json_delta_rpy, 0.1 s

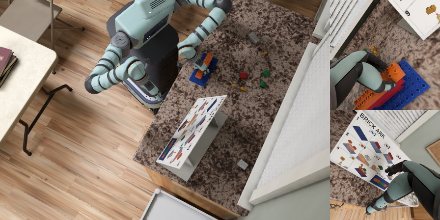R 475 -315 292, 0 0 -100, 100 0 0, 81, tips 13 -10 103, 18 89 104, 3 90 105. L 481 5 64, 1 2 -100, -95 -33 -1, 26, tips 13 -19 104, 17 -57 105, 3 -58 105. Base. Camera 1010 -648 1870, -27 19 -95, 69 73 -5

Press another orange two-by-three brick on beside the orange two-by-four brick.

{"left": {"position": {"x": -0.4, "y": -0.1, "z": -1.5}, "grip": 0.13}}
